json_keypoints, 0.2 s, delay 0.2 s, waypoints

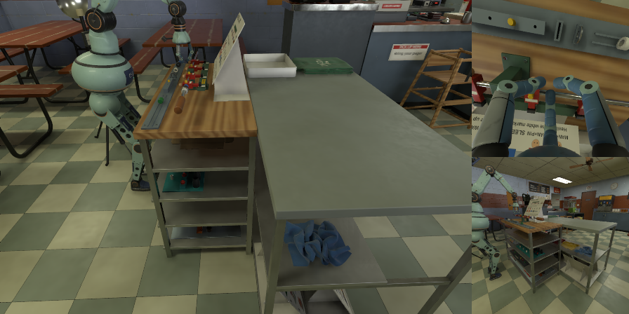R 423 -113 943, 2 -2 -100, 35 94 -2, 15, tips 0 -17 144, 12 7 143, -13 8 143. Base. Camera 662 -1657 1332, 3 83 -56, 100 -3 0
{"arm": {"points": [420.3, -110.5, 1063.0, 416.4, -129.7, 943.4, 428.6, -97.0, 942.8], "thumb": [0.0, -17.0, 144.3], "index": [12.2, 6.9, 143.1], "middle": [-13.3, 7.7, 143.3]}, "base": [0.0, 0.0, 0.000]}

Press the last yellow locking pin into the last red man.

{"arm": {"points": [363.7, -178.7, 1035.1, 355.8, -200.7, 915.2, 374.5, -158.8, 915.0], "thumb": [0.0, -20.6, 146.5], "index": [18.5, 10.6, 146.1], "middle": [-18.7, 10.3, 146.3]}, "base": [0.0, 0.3, 0.000]}
